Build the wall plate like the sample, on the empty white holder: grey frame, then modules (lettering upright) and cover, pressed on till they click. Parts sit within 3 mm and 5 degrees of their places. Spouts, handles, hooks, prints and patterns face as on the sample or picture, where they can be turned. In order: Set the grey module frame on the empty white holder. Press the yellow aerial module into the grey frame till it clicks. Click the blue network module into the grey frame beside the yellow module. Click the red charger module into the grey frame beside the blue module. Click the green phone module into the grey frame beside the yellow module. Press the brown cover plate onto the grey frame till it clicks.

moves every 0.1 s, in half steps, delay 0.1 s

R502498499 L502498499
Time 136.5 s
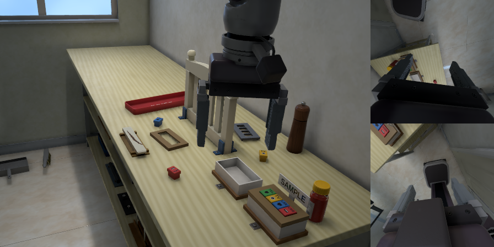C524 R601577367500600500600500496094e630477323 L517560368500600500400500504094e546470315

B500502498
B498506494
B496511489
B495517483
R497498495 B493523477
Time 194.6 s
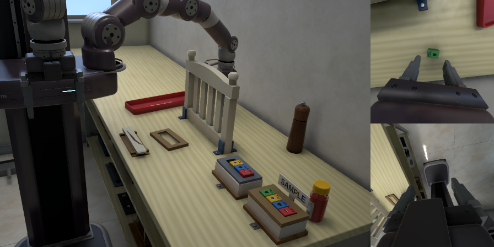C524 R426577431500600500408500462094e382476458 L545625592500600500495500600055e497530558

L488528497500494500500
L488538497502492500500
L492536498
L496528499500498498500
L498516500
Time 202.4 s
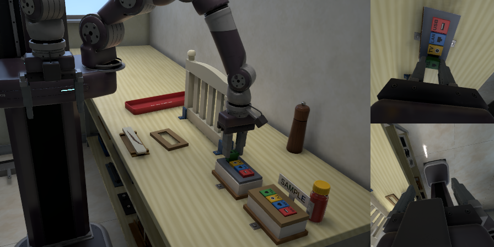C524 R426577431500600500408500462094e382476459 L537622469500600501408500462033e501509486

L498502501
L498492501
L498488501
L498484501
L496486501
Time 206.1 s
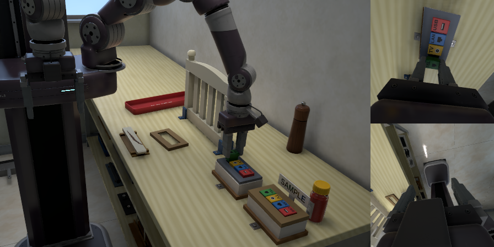C524 R426577431500600500408500462094e382476459 L537622469500600500407500462033e501509486

L500504498
L499504498
L497502497
hold
L494504499
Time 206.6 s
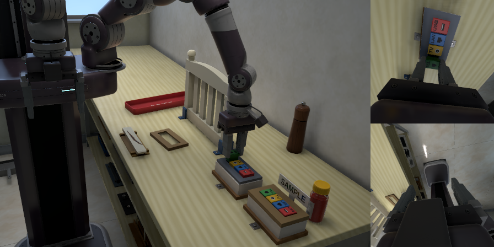C524 R427577431500600500408500462094e382476459 L537622469500600501407500462033e501509486

L492504498
L492504500
L491504504
L492504506
L494504507
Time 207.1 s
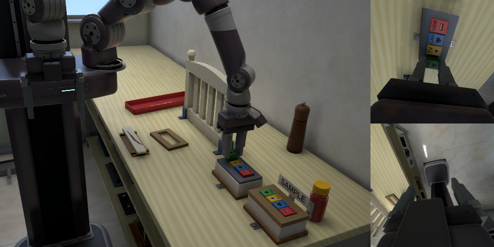C524 R426577431500600500408500462094e382476459 L537622469501600500407501462033e500508486

L496504509
L498504510
L500504508
hold
L501504502
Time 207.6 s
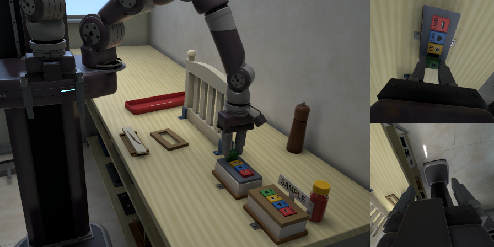C524 R426577431500600500408500462094e382476459 L537622470500600500407500462033e501508487

L504504501
L504504499
L505504497
L507504496
L507504496
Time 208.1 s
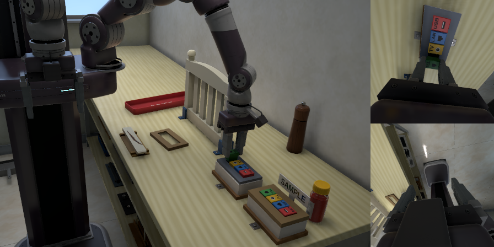C524 R426577431500600500408500462094e382476459 L537622470499600501407500462033e501509486

L510504494
L508502492
hold
hold
L502504500
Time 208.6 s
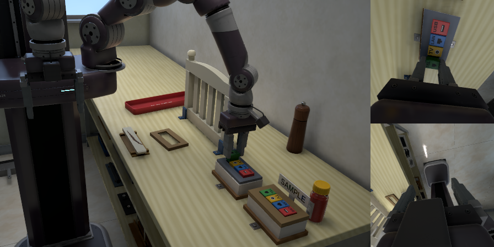C524 R426577431500600500408500462094e382476459 L538622469499600501407499462033e501509486

L500504500
L498504501
L496502501
L496504499
hold
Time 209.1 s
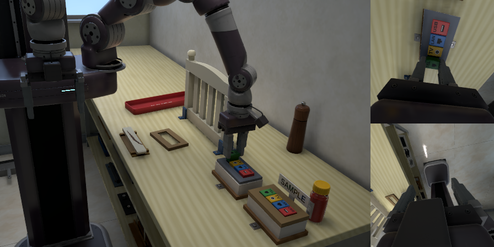C524 R427577431500600500408500462094e382476459 L538622469500600500407500462033e501509486

hold
L495502497
L493504496
L492502498
L497500503
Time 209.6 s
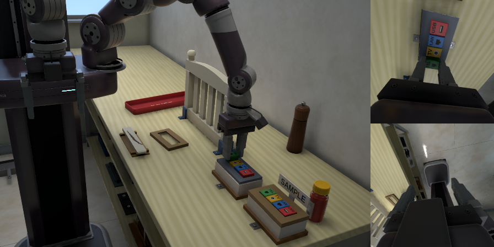C524 R427577430500600500408500462094e382476459 L537623468500600500407501462033e501509485

hold
L497502503498498500500
L497504503499498498500
L500506502499500498500
L500508502499500498500
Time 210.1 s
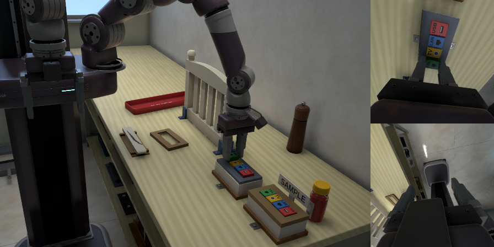C524 R426577431500600500407500462094e381476459 L537624468502600499408501462033e501509486

L500508500499500498500
L500508500499500498500
hold
L498506500498500500500
hold
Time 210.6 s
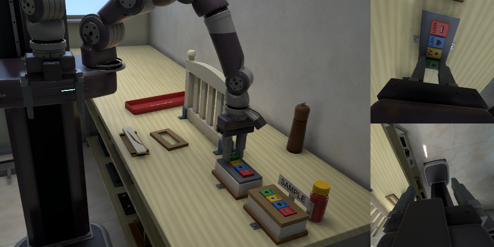C524 R426577431500600500408500462094e382476459 L538624468503600498408502461033e501509486

L498506500498500500500
hold
L498506500499500498500
L498506500
L498506500
